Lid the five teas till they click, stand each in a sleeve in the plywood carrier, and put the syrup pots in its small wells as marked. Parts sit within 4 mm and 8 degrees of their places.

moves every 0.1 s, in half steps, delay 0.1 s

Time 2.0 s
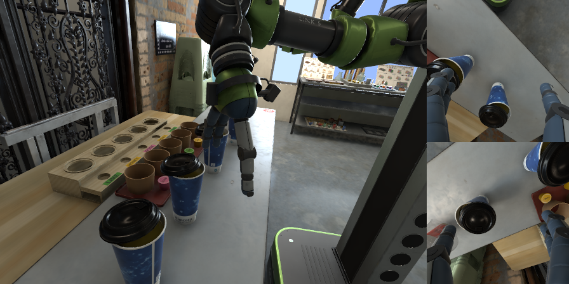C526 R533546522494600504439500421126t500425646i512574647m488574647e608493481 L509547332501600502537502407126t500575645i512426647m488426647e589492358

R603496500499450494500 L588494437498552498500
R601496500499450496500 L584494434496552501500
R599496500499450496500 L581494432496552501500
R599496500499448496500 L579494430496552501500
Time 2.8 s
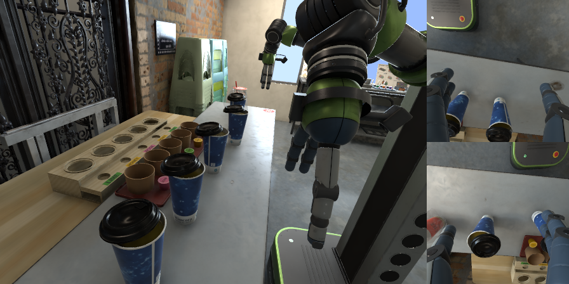C526 R566545522498600501495501400126t500425646i512574647m488574647e643499470 L537545310502600500477500403126t500575645i512426647m488426647e618499360

R581492501500458498500 L567492442501542504500
R563494501500468498500 L552494454500534502500
R541496502500480500500 L534496471498522502500
hold
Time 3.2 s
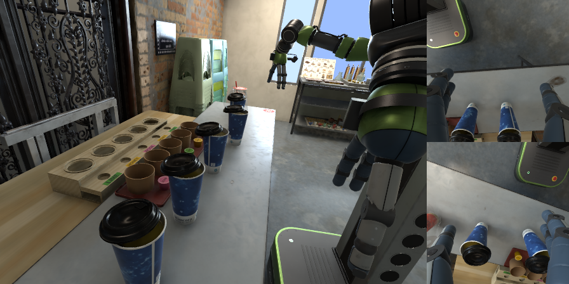C526 R579544522499600500517500401126t500425646i512574647m488574647e655497462 L547544301500600500455500410126t500575645i512426647m488426647e626499363

R510500501500496500500
hold
hold
hold
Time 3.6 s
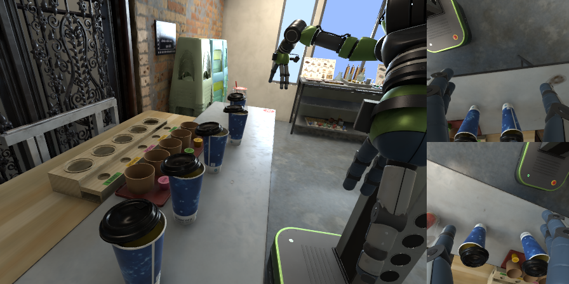C526 R580544523500600500520500402126t500425646i512574647m488574647e657496460 L548544300500600500453500412126t500575645i512426647m488426647e627499364

hold
hold
R504498501 L504498499
hold
hold
L504500501
R502500500
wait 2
L502498500 B503500499
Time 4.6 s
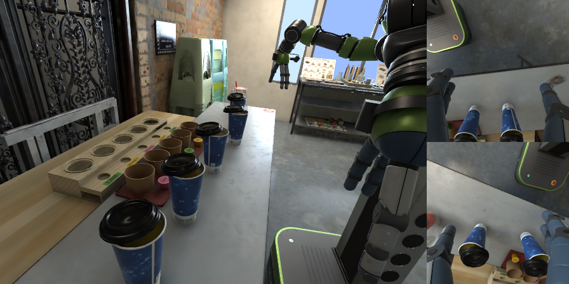C526 R581544523500600500520500402126t500425646i512574647m488574647e658496460 L549544300500600500453500412126t500575645i512426647m488426647e628499365

B511501497
B522502494
B532503492
B542504489
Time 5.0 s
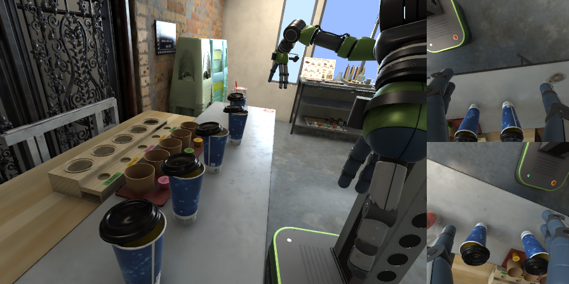C526 R579543523499600500519500402126t500425646i512574647m488574647e654496460 L545543301499600500452499412126t500575645i512426647m488426647e623499365

B550505487
B556505485
B558505485
B559505485
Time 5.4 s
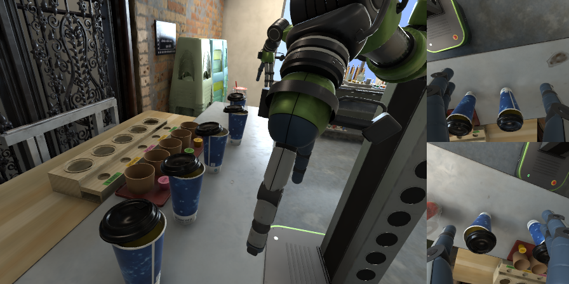C526 R562544527499600500516500401126t500425646i512574647m488574647e636496461 L520544306500600500449500414126t500575645i512426647m488426647e601499367

B558505485
B555504485
B550504486
B543504489
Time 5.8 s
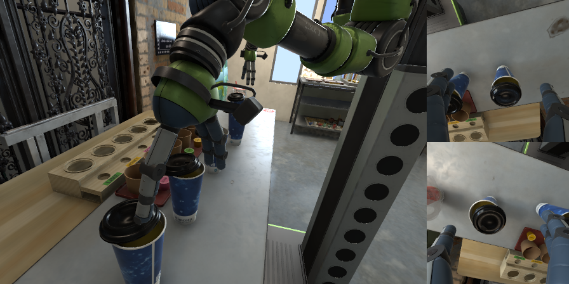C526 R542544532500600500511500401126t500425646i512574647m488574647e614496463 L491544314500600500445500416126t500575645i512426647m488426647e575499371

B534503491
B523502494
B512501497
hold
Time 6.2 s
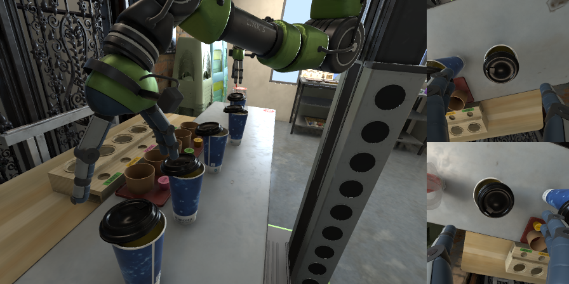C526 R530544536500600500509500400126t500425646i512574647m488574647e600496465 L473544319500600500443500418126t500575645i512426647m488426647e559499374

hold
hold
hold
hold
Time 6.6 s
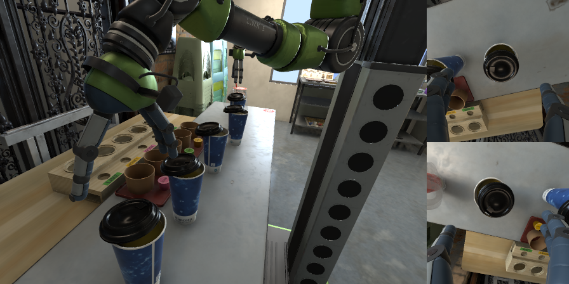C526 R531544536499600500508500400126t500425646i512574647m488574647e600496465 L473544319499600500443499418126t500575645i512426647m488426647e559499374

hold
hold
hold
hold
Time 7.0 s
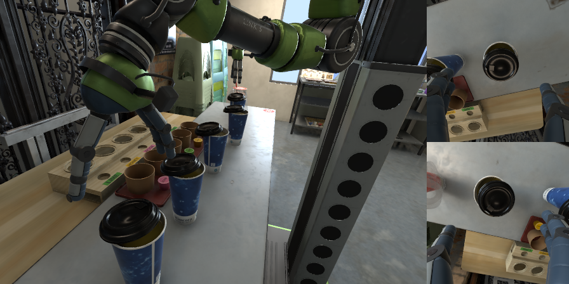C526 R530544537500600500509500400126t500425646i512574647m488574647e599496465 L472544319500600500443500418126t500575645i512426647m488426647e558499374

R506504498502502499500t500505500i500495500m500495500 L504504499t500495500i500505500m500505500
R504512501503506497500t500512500i500488500m500488500 L500512500499498496500t500488500i500512500m500512500
R506524500505512497500t500511500i500489500m500489500 L496526499496496493500t500488500i500512500m500512500
R508536500509518494500t500503500i500499500m500499500 L493540498493496489500t500497501i500502501m500502501
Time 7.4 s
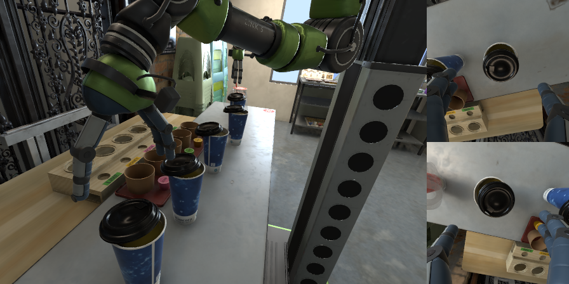C526 R530544536500600501508501400119t500431646i512567647m488567647e599496465 L473545319500600500443500418120t500569646i512432647m488432647e558499374

R512550499513522493500t500515502i500490502m500490502 L489556497492494486500t500485502i500511502m500511502
R516558498514526490500t500503500i500498500m500498500 L489566497492492484500t500497500i500502500m500502500
R516560498516528490500t500515501i500487501m500487501 L491566496492492484500t500485501i500512501m500512501
R516558498514528490500t500495498i500502498m500502498 L493560496490492486500t500505498i500497498m500497498
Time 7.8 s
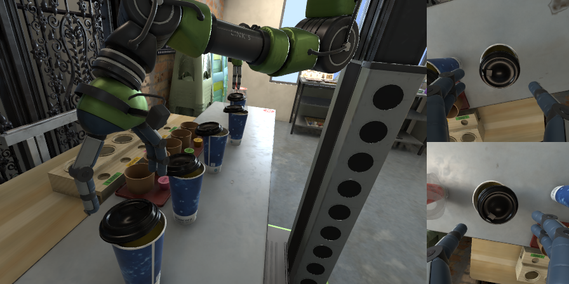C526 R532551537504600506497506400098t500443647i512558648m488558648e600496467 L471552319507600496446501416097t500556647i512442648m488442648e555499372

R513552501512524491500t500505500i500496500m500496500 L497550497t500494500i500504500m500504500
R511546501509516494500t500492499i500505499m500505499 L499540498t500508498i500495498m500495498
R509542502i500504499m500504499 L504534499
R509538502502504499500t500494499 L506532498500500500500i500496499m500496499
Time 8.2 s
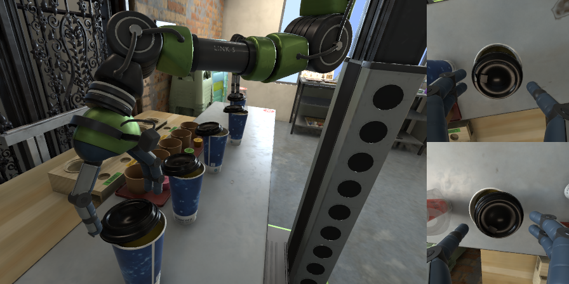C526 R534560537511599512484514402094t500445647i512556648m488556648e599497469 L470561318514599492449501414093t500555647i512444647m488444647e551499370

R507534504 L506526498
R507528504 L506522498
hold
R502508501
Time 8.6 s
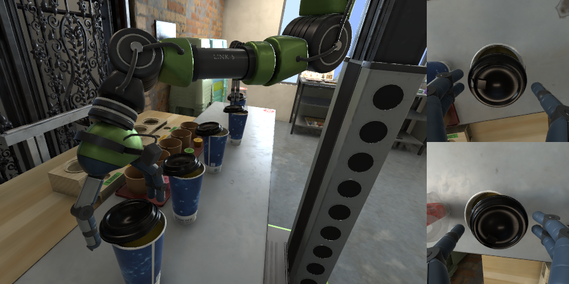C526 R535566537511599513482515403104t500439646i512560647m488560647e598497469 L471566318514599492449501414103t500561645i512440647m488440647e550499370

L502502499
Rt500504500i500496500m500496500 Lt500495500i500504500m500504500
Rt500511500i500488500m500488500 Lt500488500i500512500m500512500
Rt500511500i500488500m500488500 Lt500488500i500512500m500512500
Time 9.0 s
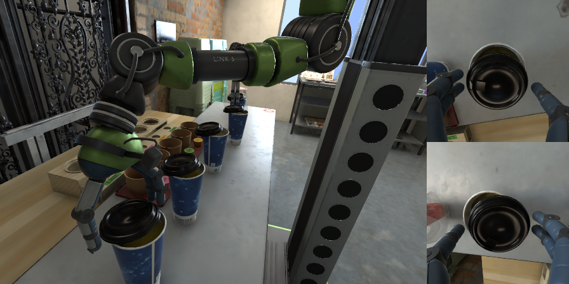C526 R535567537511599513482515403102t500440646i512559646m488559646e598497469 L471567318514599493449501414102t500560645i512441646m488441646e550499370

Rt500501500i500499500m500499500 Lt500496500i500503500m500503500
Rt500513501i500492501m500491501 Lt500483501i500511501m500512501
R502500499t500527499i500481500m500480500 Lt500469498i500522500m500522500
Rt500537496i500472499m500471499 Lt500463496i500528499m500529499
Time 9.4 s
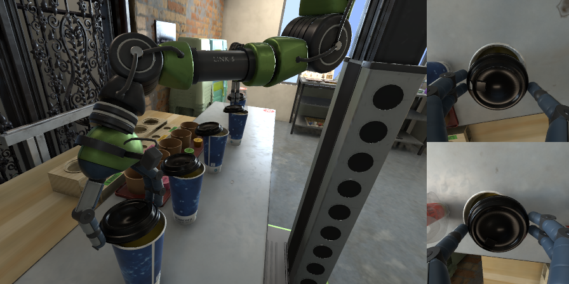C526 R535567537511599513482515403090t500446646i512553647m488553646e598497469 L471567318514599493449501414090t500553645i512447646m488446646e550499370

hold
Rt500537494i500469497m500468497 Lt500463494i500531497m500532497
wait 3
R502494501497500503500 L504494499501500504500
R505488503493500506500 L506488498504500509500
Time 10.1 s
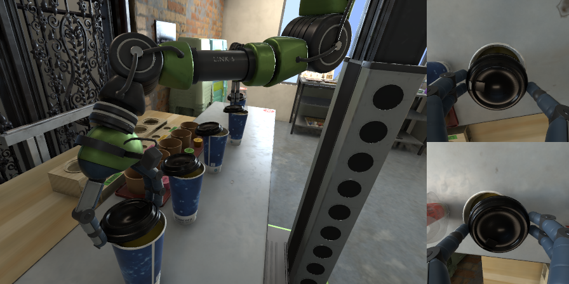C526 R535567537511599513482515403088t500448645i512553646m488554646e598497469 L471567318514599493449501414088t500552645i512447646m488446646e550499370

R513486511487500512500 L515486494508500516500
R522486519482500517500 L524486488512500522500
R524488523482500517500 L527488485512500522500
R522492519485500514500 L524492488509500518500
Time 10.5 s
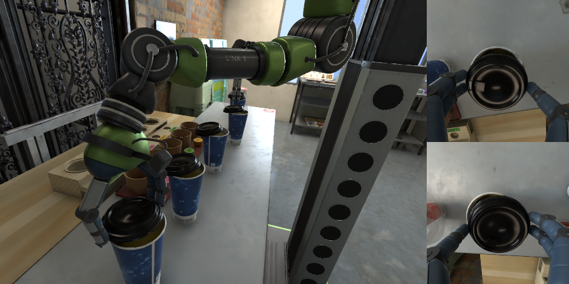C526 R536565539505600505481506402088t500448645i512553646m488554646e598497467 L472565316506600497449500414088t500552645i512447646m488446646e554499372

R514502513 L516500492
R508510506 L510510497503500505500
R503518503 L503516497
R502520499 L502520499
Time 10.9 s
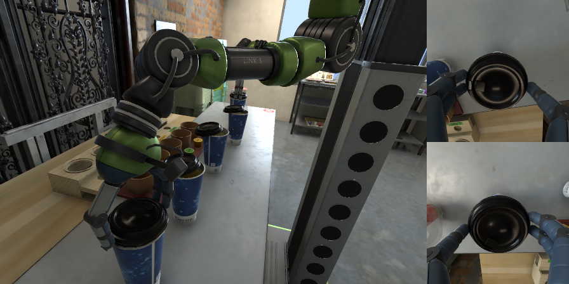C526 R538566541500600500481500402088t500448645i512553646m488554646e597497465 L475565315499600500449500414088t500552645i512447646m488446646e558499374

R502522499 L500522500
R502520499501500502500 L502522499
R502520499 L502520499
R502522499 L502522501
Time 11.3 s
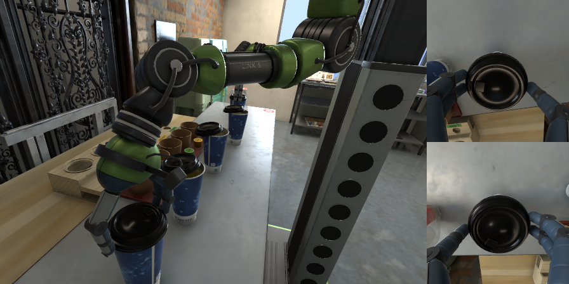C526 R538568541500600500481500402088t500448645i512553646m488554646e597497465 L474568315499600501449500414088t500552645i512447646m488446646e557499374

R502522499
hold
R501512498 L503512503
R501502498 L503504503
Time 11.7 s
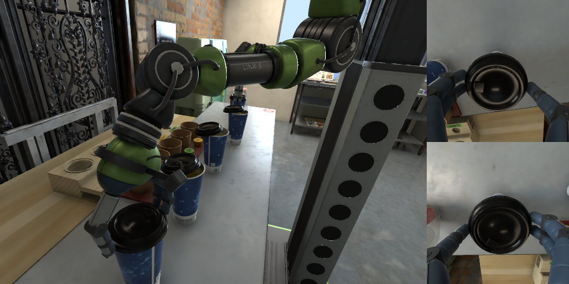C526 R538569541499600500481500402088t500449645i512554646m488555646e597497465 L474569315499600501449500414088t500551645i512446646m488445646e557499373

R501496498 L503496503
R502490499 L503490503
R502490499 L502490501
Li500531498m500532498
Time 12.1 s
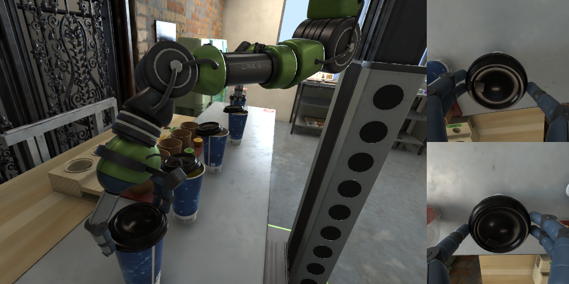C526 R538569541499600500481500402088t500449645i512554646m488555646e597497465 L474568315499600501449500414088t500551645i512446646m488446646e557499374

hold
hold
hold
hold
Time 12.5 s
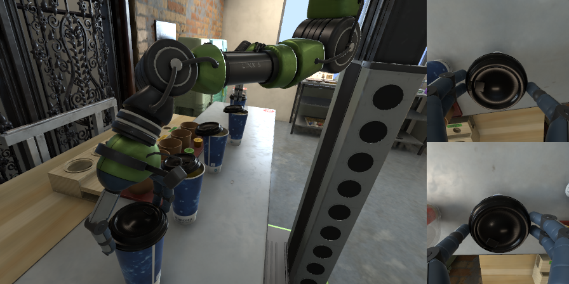C526 R538568541500600500481500402088t500449645i512554646m488555646e597497465 L475568315499600501449500414088t500551645i512446646m488446646e557499374

hold
hold
hold
hold
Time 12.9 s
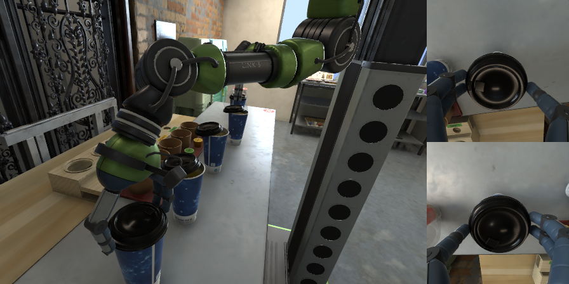C526 R538568541500600500481500402088t500449645i512554646m488555646e597497465 L474568315499600501449500414088t500551645i512446646m488446646e557499374

hold
hold
R502500499 L502500499
R502504499t500527498i500476500m500476500 L502502499t500472498i500523500m500524500
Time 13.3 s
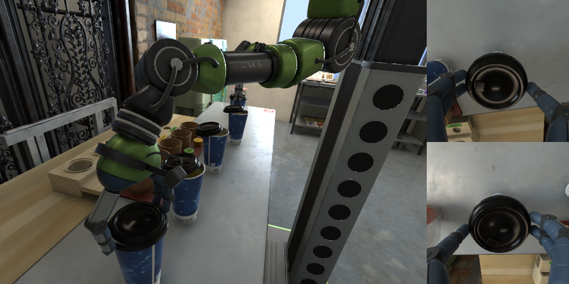C526 R538568541500600500481500402088t500449645i512554646m488555646e597497465 L474568315499600501449500414088t500551645i512446646m488446646e557499374

R502504499t500509501i500492501m500492501 L502502499t500491500i500508501m500508501
Rt500499500i500501500m500501500 Lt500501500i500499500m500499500
Rt500498500i500502500m500502500 Lt500502500i500498500m500498500
Rt500498500i500503500m500503500 Lt500503500i500497500m500497500
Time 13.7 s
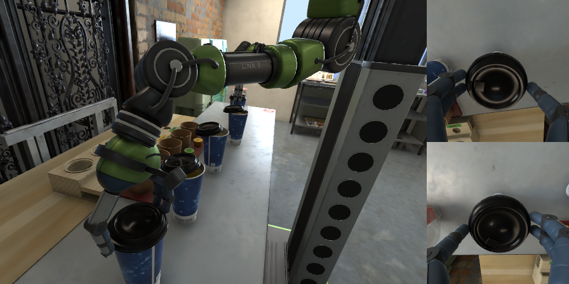C526 R538568541499600500481500402092t500447645i512556646m488556646e597497465 L474568315499600501449500414092t500553645i512445646m488444646e557499374

Rt500497500i500504500m500504500 L502500501t500503500i500496500m500496500
Rt500491500i500506500m500506500 Lt500509500i500494500m500494500
Rt500492500i500503500m500502500 Lt500507500i500497500m500498500
Rt500496500 Lt500504500
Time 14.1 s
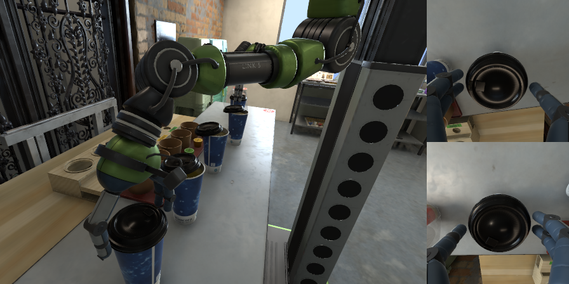C526 R538568541499600500481500402104t500440645i512561646m488561646e597497465 L474568315499600501449500414104t500560645i512439646m488439646e557499374

Ri500499500 Li500501500
R502498499 L502498499
R500486500499500498500 L502490499
R498470499 L502476501
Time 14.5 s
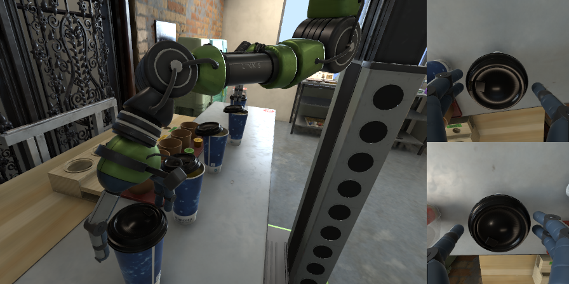C526 R538568541500600500481500402105t500438645i512560646m488561646e597497465 L475568315499600501449500414105t500562645i512440646m488439646e557499374

R492442492499500496500 L503452503
R486422477498498494500 L504432509
R479430442498494494500 L511430534500498500500
R475452405498492494500 L519442565500496500500
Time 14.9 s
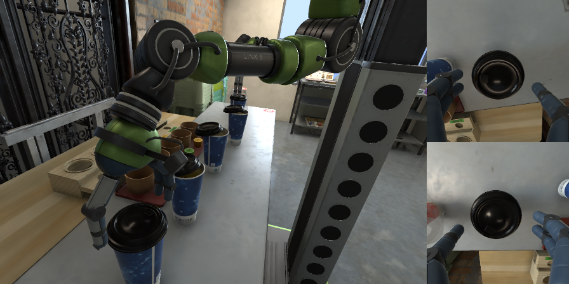C526 R537560539502600500482500402105t500438645i512560646m488561646e598497465 L475561316499600501449500414105t500562645i512440646m488439646e558499374

R474476379499490496500 L526464592500494500500
R478488367500490500500 L528478606500494500500
R483494362499488502500 L530490614500494500500
R486496361499488504500 L530494616500494500500
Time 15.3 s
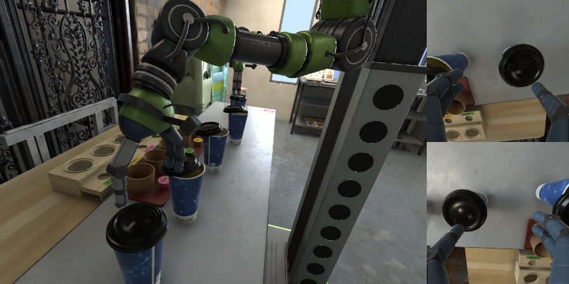C526 R533555520504600501487501401105t500438645i512560646m488561646e606495467 L478555330499600500451500413105t500562645i512440646m488439646e566498377

R486496361497488505500 L530496616501494498500
R486496361497488505500 L530496614501494498500
R487496365497488503500 L528496606502494499500
R487498373497490503500 L525496597502494499500
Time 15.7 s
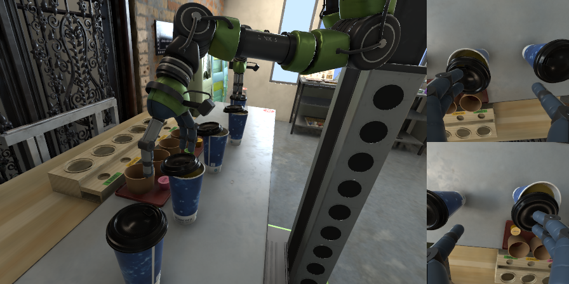C526 R530554498501600501494501400105t500438645i512560646m488561646e614493476 L483554348500600500454500411105t500562645i512440646m488439646e576496375

R490498397499492502500 L520498577
R493500425 L512498555
R497500455498496501500 L508498531
hold
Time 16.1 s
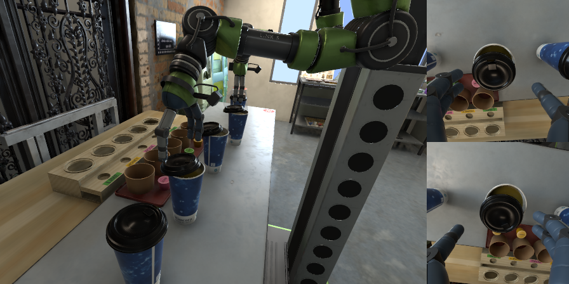C526 R529554483500600501498501400105t500438645i512560646m488561646e612494486 L486554360500600500456500410105t500562645i512440646m488439646e579495370

L503500505
hold
L502500499500500500500
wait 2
L500500500
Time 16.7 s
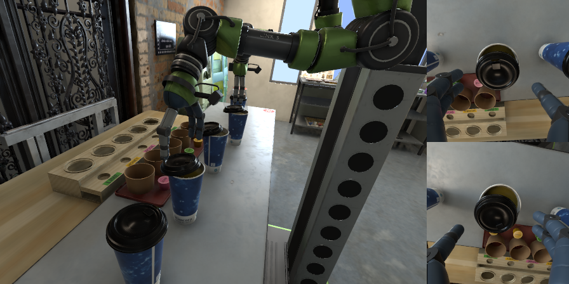C526 R528554481500600500499500400105t500438645i512560646m488561646e611494487 L486554362500600500456500410105t500562645i512440646m488439646e580495370

R498500499 L498500501
hold
hold
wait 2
R499506504497500497500 L498506501497496497500
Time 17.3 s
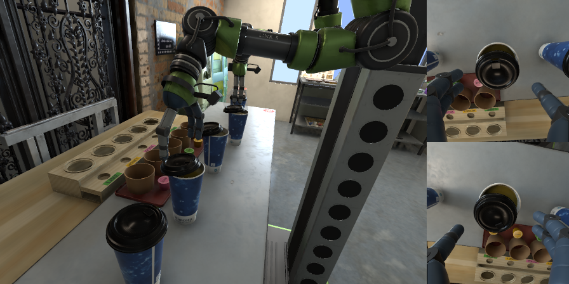C526 R528554481500600500499500400105t500438645i512560646m488561646e610494487 L486554362500600500456500410105t500562645i512440646m488439646e579495370

R496514507493500489500 L496514501496494491500
R491530513489500480500 L490528503491488482500
R488542516485500473500 L488540503489486474500
R489548513485500475500 L488546503490486476500
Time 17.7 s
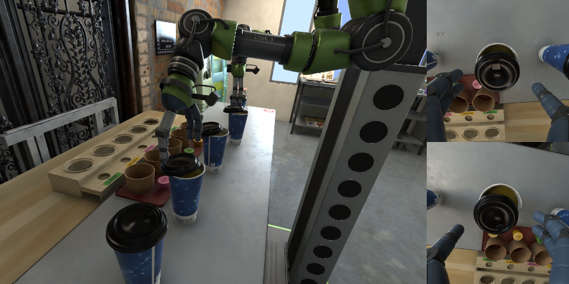C526 R528556482505600497499497400105t500438645i512560646m488561646e608495485 L485556362504600498459500409105t500562645i512440646m488439646e576496370

R492548508489500482500 L495548503492490484500
R501546504 L500546500
R506540498 L508540498
R510528497 L508528498
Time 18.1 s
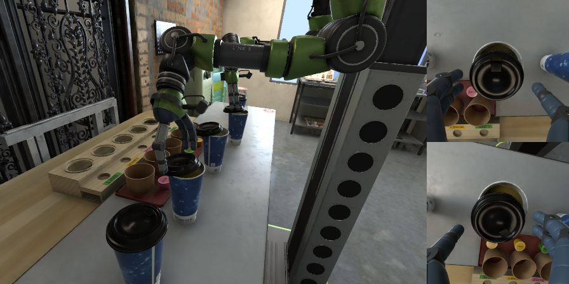C526 R526564483517598490498491400105t500438645i512560646m488561646e602497481 L484564362515599494465499406105t500562645i512440646m488439646e567498370

hold
hold
Rt500505500i500495500m500495500 Lt500494500i500505500m500505500
Rt500513500i500487500m500487500 Lt500486500i500513500m500513500
